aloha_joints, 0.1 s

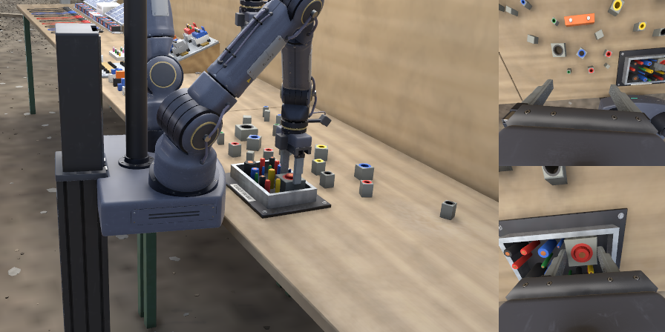R joints -23 46 9 113 -40 39 55, 368 -17 913, 0 -1 -100, 17 -99 1, 59. L joints -4 -3 -16 99 -21 80 -9, 350 365 1163, 0 0 -100, 0 -100 0, 110. Torso joints 575. Base. Camera -195 -1515 1534, 27 90 -35, 96 -27 5
[-0.073, -0.044, -0.277, 1.734, -0.361, 1.389, -0.149, 1.00, -0.397, 0.799, 0.156, 1.978, -0.702, 0.681, 0.967, 0.53, 0.575, 0.000, 0.000, 0.000]

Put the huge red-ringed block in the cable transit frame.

[-0.073, -0.044, -0.277, 1.734, -0.361, 1.389, -0.149, 1.00, -0.396, 0.812, 0.149, 1.975, -0.709, 0.672, 0.970, 0.62, 0.575, 0.000, 0.000, 0.000]
